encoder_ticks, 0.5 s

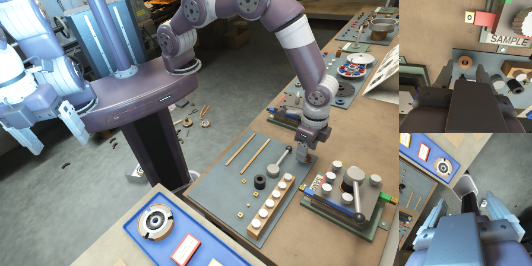R joints 4 -10 17 117 0 56 16, 330 -208 330, 0 0 -100, -34 -94 0, 94. L joints 25 53 16 79 0 32 -8, 475 386 48, -1 0 -100, 29 -96 0, 56. Torso joints 792. Base. Camera 790 -48 613, -71 23 -67, 45 88 -16
2096,1932,2238,3382,2049,2687,2226,94,2337,2654,2229,2947,2048,2416,1954,56,792,0,0,2048

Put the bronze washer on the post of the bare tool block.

2096,1932,2238,3382,2049,2687,2226,94,2337,2689,2234,2924,2048,2398,1948,56,792,0,0,2048
